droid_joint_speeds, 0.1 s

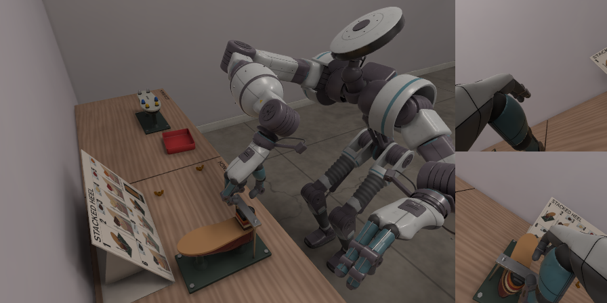R joints 145 6 -100 87 71 -78 87, 792 222 195, 2 1 -100, 100 -2 2, 19, tips 24 31 133, 25 85 135, 9 54 91. L joints 52 61 18 117 44 -63 24, 743 563 280, 61 9 -78, -78 -11 -62, 119, tips 21 14 152, 30 -130 154, 6 -130 154. Torso joints 288. Base. Camera 1097 730 761, -38 -74 -56, -88 47 -3

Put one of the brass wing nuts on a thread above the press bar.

[-0.12, 0.64, 0.05, 0.47, -0.04, 0.46, -0.83, 0.84, 0.000, 0.000, 0.000, 0.000, 0.000, 0.000, 0.000, 0.000, 0.000, 0.01, -0.01, -0.03, -0.03, -0.01, 0.02, -0.01, 0.00, 0.000, 0.000, 0.000, 0.000, 0.000, 0.000, 0.000, 0.000, 0.000, 0.003, 0.000, 0.000, 0.00]
